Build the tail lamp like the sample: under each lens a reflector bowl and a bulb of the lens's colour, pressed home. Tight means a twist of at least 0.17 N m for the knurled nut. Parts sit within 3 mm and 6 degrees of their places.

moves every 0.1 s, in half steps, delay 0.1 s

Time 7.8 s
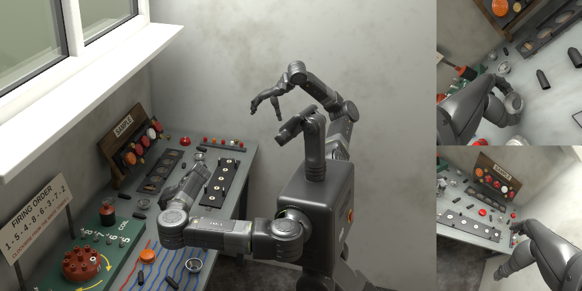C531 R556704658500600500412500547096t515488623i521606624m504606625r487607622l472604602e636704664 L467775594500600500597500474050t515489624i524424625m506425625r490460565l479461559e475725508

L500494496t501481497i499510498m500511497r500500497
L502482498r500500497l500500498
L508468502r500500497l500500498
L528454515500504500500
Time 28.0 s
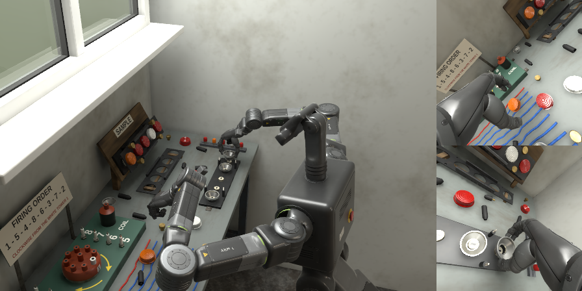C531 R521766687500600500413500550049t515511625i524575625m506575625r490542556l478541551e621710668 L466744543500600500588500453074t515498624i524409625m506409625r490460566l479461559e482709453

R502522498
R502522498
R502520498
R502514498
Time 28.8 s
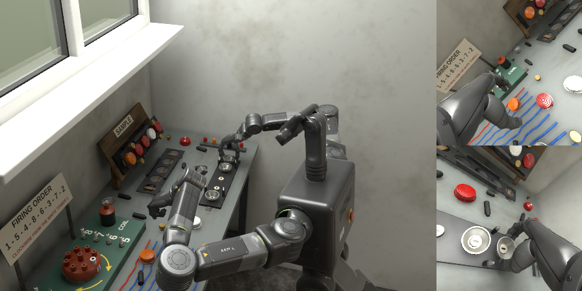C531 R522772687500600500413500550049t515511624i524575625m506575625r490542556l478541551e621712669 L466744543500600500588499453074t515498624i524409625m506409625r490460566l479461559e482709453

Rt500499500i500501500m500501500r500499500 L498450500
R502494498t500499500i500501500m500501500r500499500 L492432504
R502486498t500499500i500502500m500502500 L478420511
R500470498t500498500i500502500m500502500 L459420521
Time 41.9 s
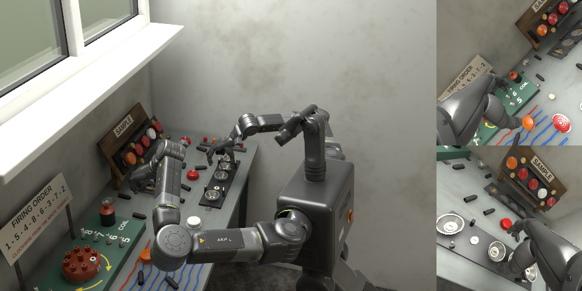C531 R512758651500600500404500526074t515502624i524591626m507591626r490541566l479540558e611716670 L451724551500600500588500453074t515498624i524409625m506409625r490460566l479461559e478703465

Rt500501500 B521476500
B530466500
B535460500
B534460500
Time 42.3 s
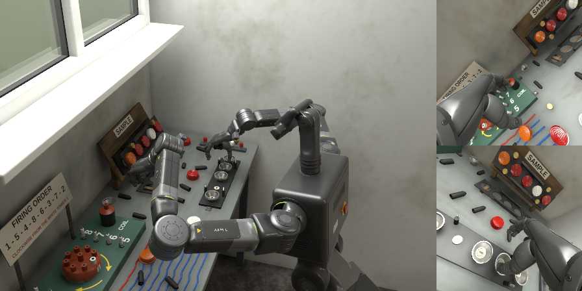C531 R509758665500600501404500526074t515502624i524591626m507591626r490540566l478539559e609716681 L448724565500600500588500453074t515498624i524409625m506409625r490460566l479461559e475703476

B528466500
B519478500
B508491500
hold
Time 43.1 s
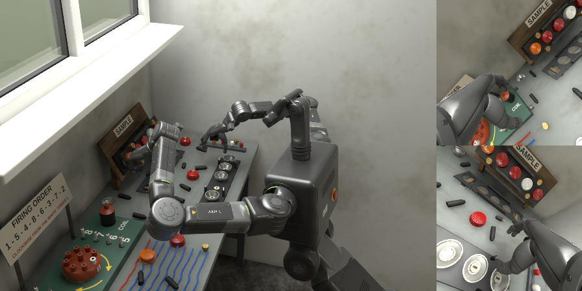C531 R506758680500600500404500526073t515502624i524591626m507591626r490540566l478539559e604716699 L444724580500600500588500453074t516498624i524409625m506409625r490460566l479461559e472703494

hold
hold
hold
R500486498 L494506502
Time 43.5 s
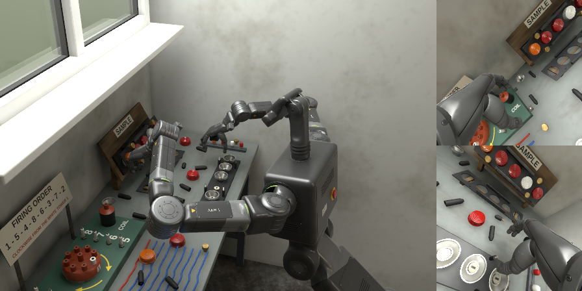C531 R506758681500600500404500526073t515502624i524591626m507591626r490540566l478539559e604716700 L444724581500600500588500453074t516498624i524409625m506409625r490460566l479461559e471703495

R500472498500502500500 L486518510500498500500
R498446498500506500500 L471534517500494500500
R496424498500510500500 L457548523500492500500
R488402498500512500500 L445562530500490500500
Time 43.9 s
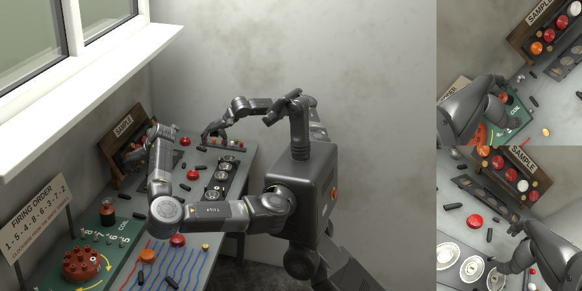C531 R505751681500600500404500529073t515502624i524591626m507591626r490540566l478539559e603715700 L440729584500600500589500455074t516498624i524409625m506409625r490460566l479461559e471704496

R478392495500512500500 L437572536500490500500
R462394495500512500500 L433574540500490502500
R444406494500512500500e422452488 L431574540502490502500e488528552
R420436492500512500500 L431570540502488502500e490524556
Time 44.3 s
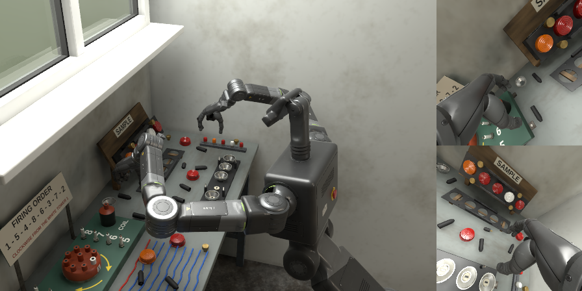C531 R499731681500600500407500537073t515502624i524591626m507591626r490540566l478539559e595708699 L427744591500600499592499461074t516498624i524409625m506409625r490460566l479461559e468710505

R404464491502512500500 L427566540502488502500e492524564
R400484489502512500500 L421554546500488502500
R412494491502510500500 L419544548500490502500
R438500494500506500500 L435542540502490502500
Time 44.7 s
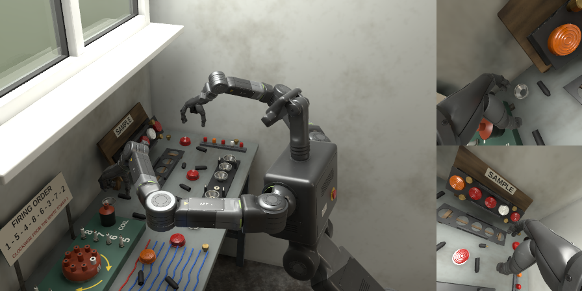C531 R480724679501600500410500545073t515502624i524591626m507591626r490540566l478539559e575701694 L411757600501600499595499469074t516498624i524409625m506409625r490460566l479461559e466715518

R464498497500504502500 L455548529502492502500
R484496498 L476540513500494502500
L492528504
L500512500
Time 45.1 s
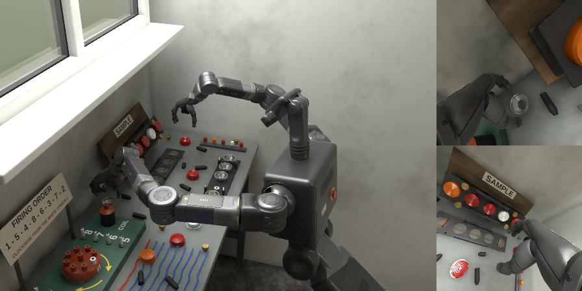C531 R473724679500600500412500547073t515502624i524591626m507591626r490540566l478539559e567700690 L402766605500600499596499474074t516498624i524409625m506409625r490460566l479461559e467720530

hold
hold
L502498498
R502498498
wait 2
L502496496
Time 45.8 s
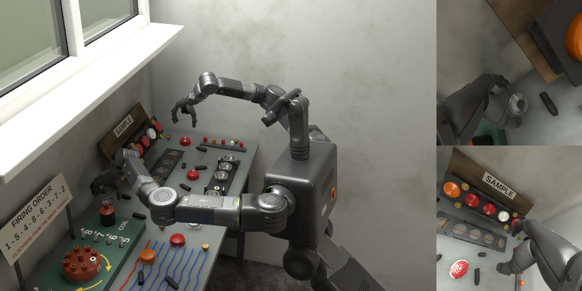C531 R473724678500600500412500547073t515502624i524591626m507591626r490540566l478539559e567700690 L402768605500600500596500474074t516498624i524409625m506409625r490460566l479461559e467721530

hold
hold
hold
L502510500t499494500i500505500m500505500
L502522502502500500500
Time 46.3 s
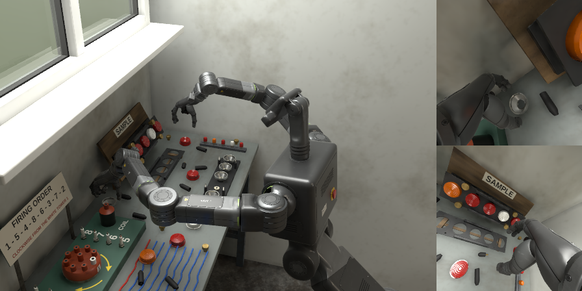C531 R473724678500600500412500547073t515502624i524591626m507591626r490540566l478539559e567700690 L402767605500600500596500474074t516498624i524409625m506409625r490460566l479461559e467721530

R502498498 L502532502t500495500i500505500m500505500
L502530500t500495500i500505500m500505500
L502522500t500495500i500505500m500505500
L502512498t500495500i500505500m500505500
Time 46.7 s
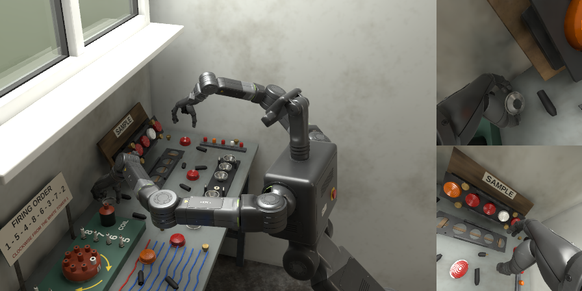C531 R473724678500600500412500547073t515502624i524591626m507591626r490540566l478539559e567700690 L402773606500600500596500474061t515491624i524415625m506415625r490460566l479461559e467724530

Lt500496500i500505500m500505500
L502500498t500496500i500505500m500505500
Lt500501500i500505500m500500499
Lt500496500i499501500m500502500
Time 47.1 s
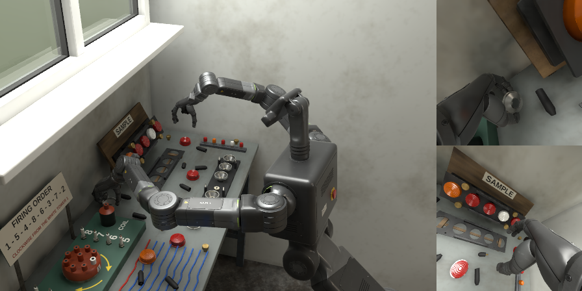C531 R473724678500600500412500547073t515502624i524591626m507591626r490540566l478539559e567700690 L402775606500600500596500474052t515488624i524421625m506421626r490460566l479461559e467725530

Lt501488499i499503500m500504499r500500498l500499498
Lt501481498i499506499m500508499r500500497l501500497
Li499508499m500508498l501500497
Lt501482498i499510499m500510498r500500497l501500497
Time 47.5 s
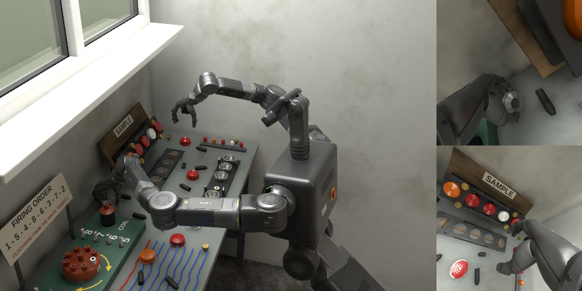C531 R473724678500600500412500547073t515502624i524591626m507591626r490540566l478539559e567700690 L402775606500600500596500474050t515486624i524421626m506421625r490460564l479461558e467725530

Lt501482497r500500497
Ll500500498
Lr499500497l500500498
L502492498
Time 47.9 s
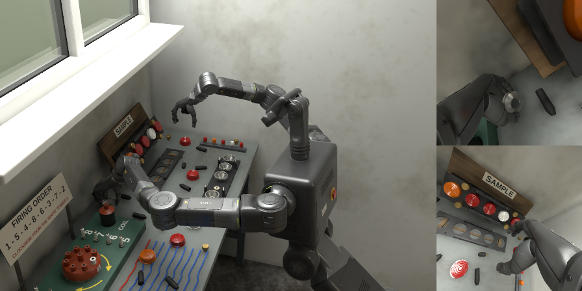C531 R473724678500600500412500547073t515502624i524591626m507591626r490540566l478539559e567700690 L402775606500600500596500474049t515486624i524422626m506421625r491460560l479461555e467725530

L502480498r500499497l500499498e500486504
L506458500e500474498
L512432502500502500500
L532420507500506500500r499499499l500499499
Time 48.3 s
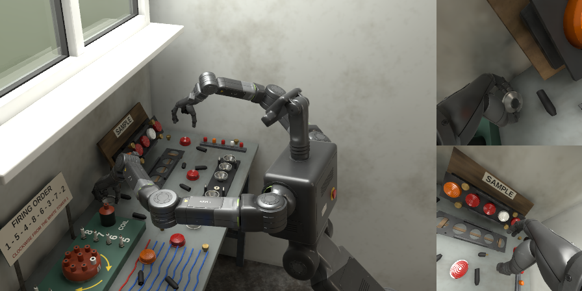C531 R473724678500600500412500547073t515502624i524591626m507591626r490540566l478539559e567700690 L403771606500600500596500474049t515486624i524422626m506421625r490459557l479460552e467722530

L558416512500506500500
L583432518500506500500
L599456525500506500500r500498499l500499499
L607478527500508500500e500486494
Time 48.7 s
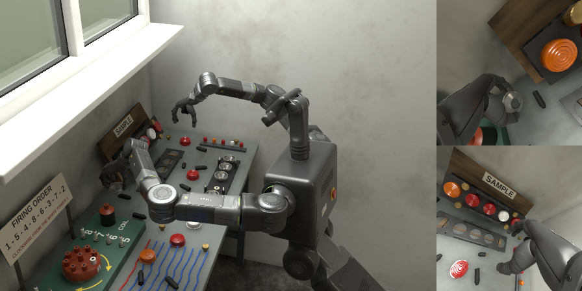C531 R473724678500600500412500547073t515502624i524591626m507591626r490540566l478539559e567700690 L413756609500600501595501470049t515486624i524422626m506421625r490459557l478459551e467716527

L611492527500508498500e500490502
L613496527500508498500
R502498498 L613500527500506498500
L611498527500506500500
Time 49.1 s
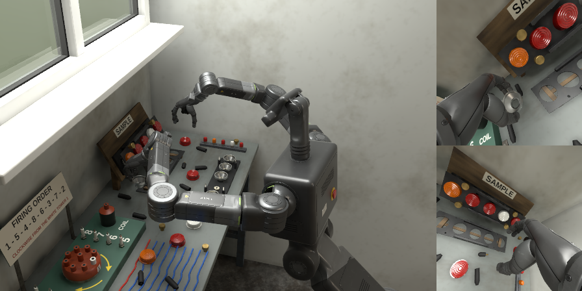C531 R473725678500600500412500547073t515502624i524591626m507591626r490540566l478539559e567700690 L435754614500600501594501465049t515486624i524422626m506421625r490457556l478458551e467714526

L613498529498508500500
L613498529498508498500e507492540
L613498527500506498500e509490544
L611498527500506500500
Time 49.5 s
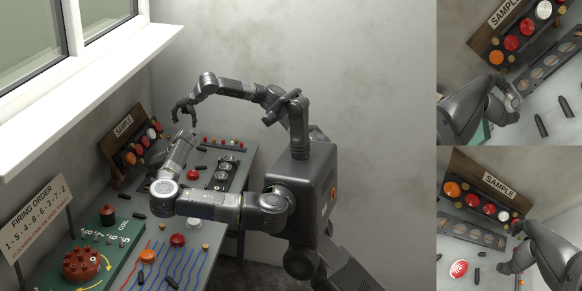C531 R473724678500600500412500547073t515502624i524591626m507591626r490540566l478539559e567700690 L458754621500600500592500460049t515486624i524422626m506421625r490457556l478458551e467713532

L611500527500508500500
L611498527500508498500
L611498527500506498500
L611504527500506500500e526496571
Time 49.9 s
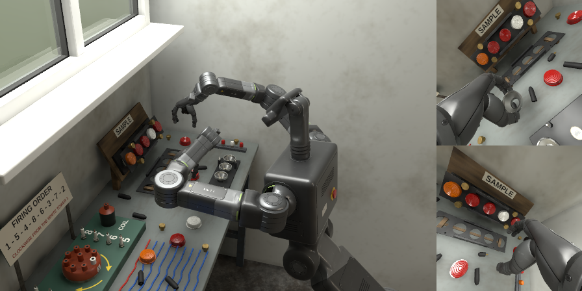C531 R473724679500600500412500547073t515502624i524591626m507591626r490540566l478539559e567700690 L480754627500600501590501456049t515486624i524422626m506421625r490457556l478458551e470712543

L611514527500508500500e532482571
L597528523500508500500e530482561
L574546516500506498500e527504549
L546554507500504498500e515522530
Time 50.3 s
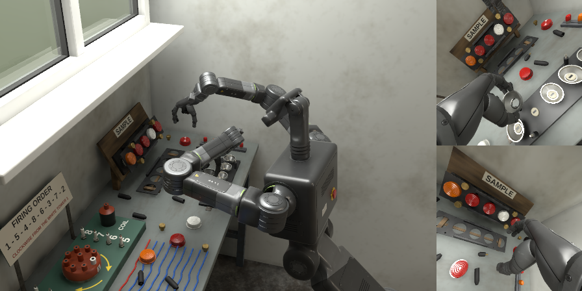C531 R473724679500600500412500547073t515502624i524591626m507591626r490540566l478539559e567700690 L502757633499600501588501452049t515486624i524422626m506421625r490457556l478458551e476710557

L520544501
L504524498
L500508498
hold
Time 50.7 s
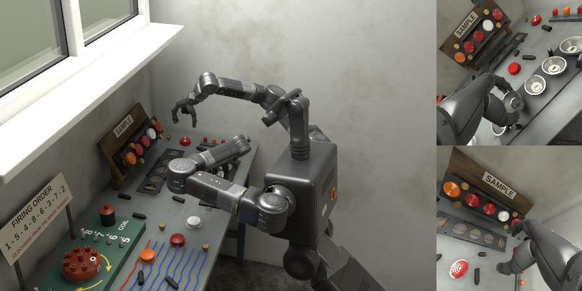C531 R473724679500600500412500547073t515502624i524591626m507591626r490540566l478539559e567700690 L508766634500600500587500450049t515486624i524422626m506421625r490457556l478458551e478714561

hold
hold
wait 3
L498498496
hold
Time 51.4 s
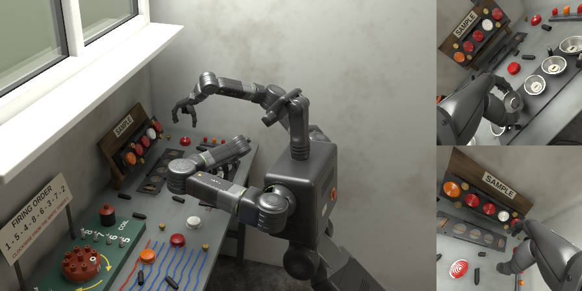C531 R473724679500600500412500547073t515502624i524591626m507591626r490540566l478539559e567700690 L508766634500600500587500450049t515486624i524422626m506421625r490457556l478458551e478714561

hold
hold
L502508498
L502516498
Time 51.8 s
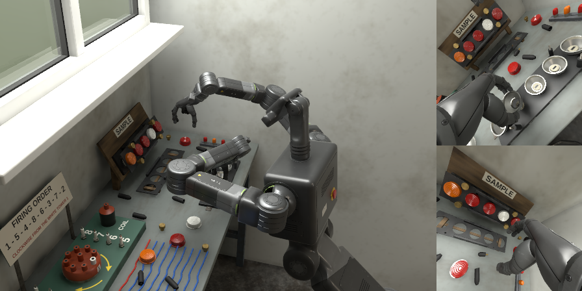C531 R473724679500600500412500547073t515502624i524591626m507591626r490540566l478539559e567700690 L508766634500600500587500450049t515486624i524422626m506421625r490457556l478458551e478714561

L502522498
L500522498
L500520498
L500516496t500482497i500508499m499509498
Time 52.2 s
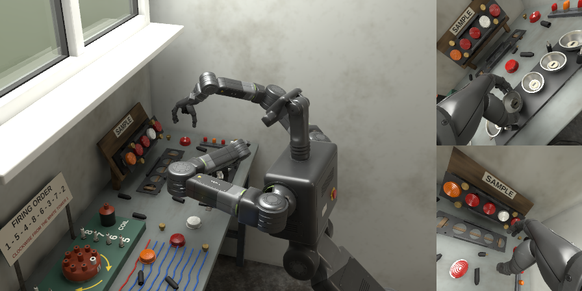C531 R473724679500600500412500547073t515502624i524591626m507591626r490540566l478539559e567700690 L508771634500600500587500450049t515486624i524422626m506422625r490457556l478458551e478717561

hold
hold
hold
R506504506500506500500t500506500i500497500m500495500 Lt500491499i500504499m500505499
R512514514500514500500t500512500i500491500m500489500 L500500498t500499500i499500500m501500500
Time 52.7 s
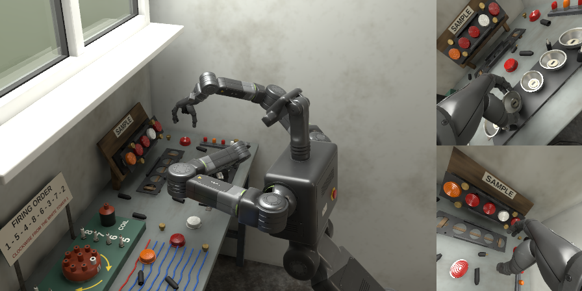C531 R473724679500600500412500547073t515503624i524591626m507591626r490540566l478539559e567700690 L508772634500600501587500450049t514486624i524423626m506422625r490457556l478458551e478718561

R521528529500526500500t500512500i500490500m500488500 L500498498t500501500i500499500m500499500
R529536537500534500500t500511500i500490500m500488500 L500496498t500501500i500498500m500498500
R533542545500538500500t500510500i500489500m500488500 L500486496t500501500i500498500m500498500
R533544545500540500500t500509500i500489500m500494500 L500470496t500502500i500497500m500497500
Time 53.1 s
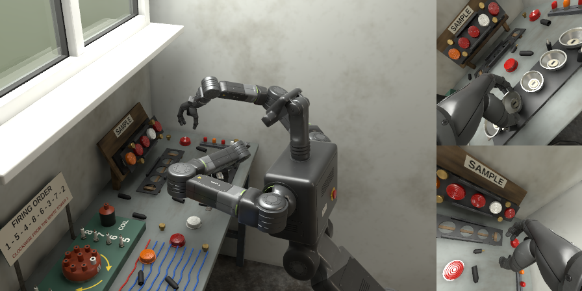C531 R478731685500600500422500563045t515517624i524579626m507576626r490540566l478539559e570702692 L508772634500600500587500450053t514489624i524421625m506420625r490457556l478458551e478718561

R535544547502540500500t500502500i500493500m500495500 L498442496500506502500t500507500i500491500m500492500r500501504l500502503
R535542547502540500500t500503500i500496500 L492420492500512500500t500509500i500489500m500490500e493452482
R535542547500540498500i500497499m500497499 L478404483500518500500r500502507l501502506e483442459
R533542545500540498500t500508498i499495498m500495498r500501499l500500499 L463402473500520500500l501500504
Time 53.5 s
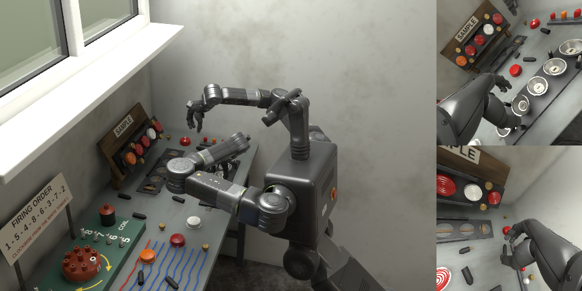C531 R484740696500600500443500582031t515523624i524569626m507569626r490540566l478539559e574706694 L506760633500600500584500446070t514496624i524410626m506411625r490458559l478460553e477712559

R533540547500540500500t500501500i500499500m500499500r500501500l500500501 L439416458500520500500t501501500r500499503l501500502
R535542549500540500500i500502501m500501501r500500501 L422438448500520500500r500500502l500500502
R535536549500538500500 L410466439500520500500r500500502
R537536549502538498500i500501500 L406484437500520500500l500500502
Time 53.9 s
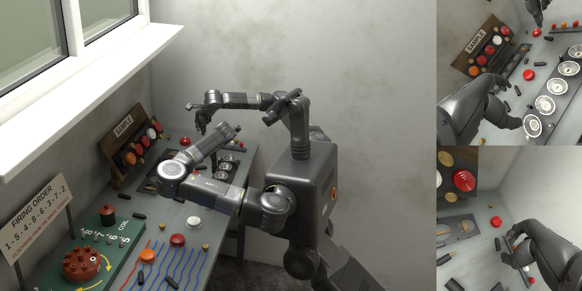C531 R491749706500600499468500595028t515525624i524568626m507568625r490540566l478539560e577709696 L493745625500600500575500434074t515498624i524409625m506409625r490459564l478460558e471705544

R539532551502540498500m500501500 L402496435500520500500r500501501e479518383
R538528553500540500500 L404498435500520500500r500501501e489518390
R540520557500540500500 L402498433500520500500l501501501e497520394
R538514555500538500500 L406498437500520500500e503520406
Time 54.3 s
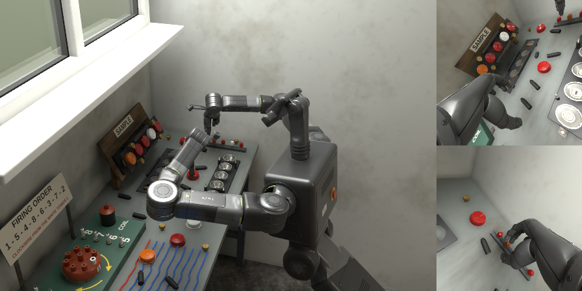C531 R498756717500600500496500600029t515525624i524568626m507569625r490540566l478539560e579712697 L473744612500600500565500424074t515498624i524409625m506409625r490460566l478460559e467708520

R535526549502540500500 L410498439500520500500
R527540537502538500500 L422498448500518502500
R515540520502526500500 L443498462500512502500
R508530508500514500500 L465500475500506500500
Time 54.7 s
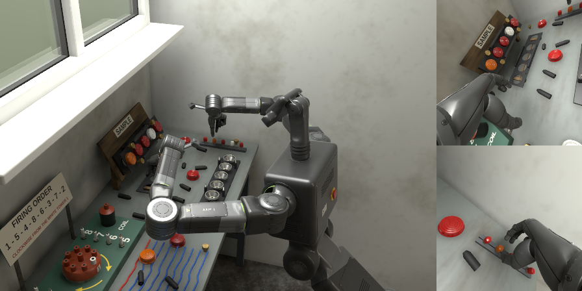C531 R505762726500600500522500598029t515524624i524569626m507569625r490540566l478539560e579715697 L456744601500600500555500416074t515498624i524409625m506409625r490460566l479461560e468711504

R502516500 L484496488500504500500
R502502498500502500500
hold
hold
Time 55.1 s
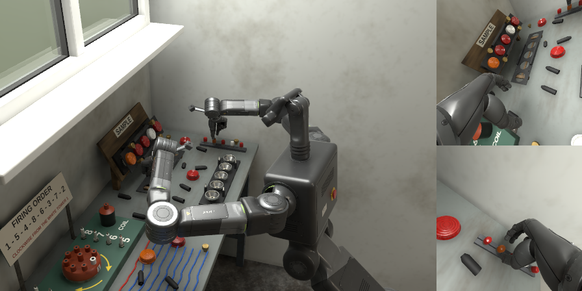C531 R505766727500600500526500597029t515524624i524569626m507569625r490540566l478539560e578716696 L453744599500600500553500415074t515498624i524409625m506409625r490460566l479461560e469712500

R500498498
hold
hold
R500498498 L502500498
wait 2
L502498498
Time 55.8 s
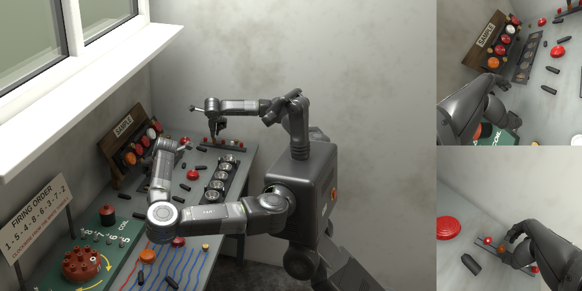C531 R505766727500600500526500597029t515524624i524569626m507569625r490540566l478539560e578716696 L453744599500600500553500415074t515498624i524409625m506409625r490460566l479461560e469713501

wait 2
R500506496506500498500t500506500i500495500m500495500
R500516496510500498500
R500526496510500498500t500505500i500494500m500494500
R502526498t500505500i500494500m500494500
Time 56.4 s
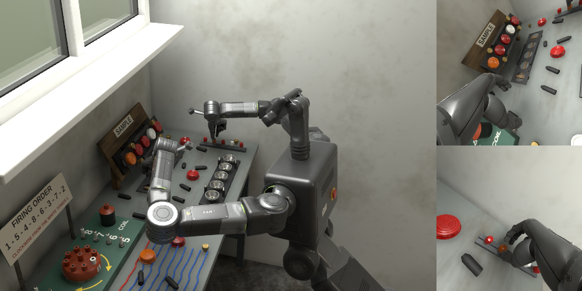C531 R505768727501600504526496596020t515529624i524564626m507565626r490540566l478539560e577717696 L453744599500600500553500415074t515498624i524409625m506409625r490460566l479461560e469713501

R502518498t500504500i500494500m500494500
R502510498t500505500i500494500m500494500
Rt500505499i500497499m500498499r500500499l501500499
Rt501514495i499494497m499495497r500500497l501500498
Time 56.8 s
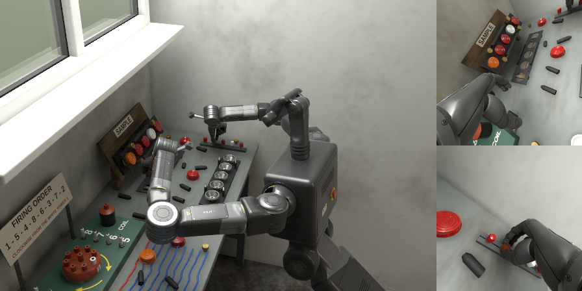C531 R505772727501600506526494596012t515532625i524559626m507559626r490540566l478539560e577719696 L453744599500600500553500415074t515498624i524409625m506409625r490460566l479461560e469713501

R500498498t503523491i498490496m499491495l501500497
Rt503524490i497489495m499489494r500500497
Ri497487495m500488494r500500497l501500497
Rr500500497
